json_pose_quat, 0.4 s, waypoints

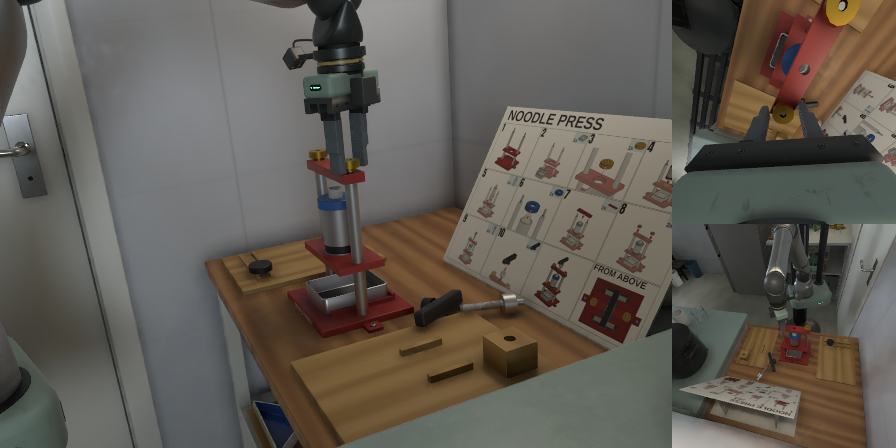R 538 -207 244, 0 0 -100, 98 19 0, 42. Base. Camera 11 -795 395, 61 73 -29, 74 -66 -10
{"arm": {"position": [0.538, -0.207, 0.244], "rotation": [0.001, -0.636, -0.772, -0.002], "gripper": 0.042}, "base": [0.000, 0.000, 0.000]}

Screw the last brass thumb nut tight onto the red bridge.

{"arm": {"position": [0.537, -0.207, 0.245], "rotation": [0.000, -0.558, -0.830, -0.001], "gripper": 0.018}}
